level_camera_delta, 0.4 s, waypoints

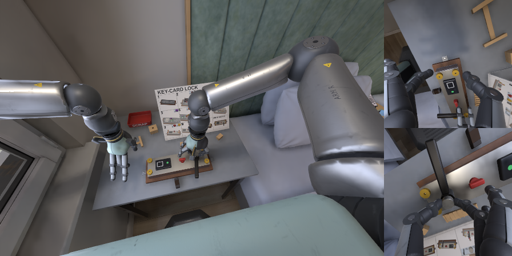R 22 556 301, -1 100 -1, -98 -1 18, 17, tips 0 -18 144, 23 78 145, 0 17 146, -23 78 145. L -262 502 259, 0 100 0, 13 0 99, 59, tips 0 39 145, 23 -100 131, 0 -38 147, -23 -99 132. Base. Camera 656, 0 77 64, 100 0 0

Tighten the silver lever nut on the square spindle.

R501500501501509499486t500531483i500499500m500456471r500499500 L500500500500500500501t500500500i500497497m500500500r500497497 B500500500
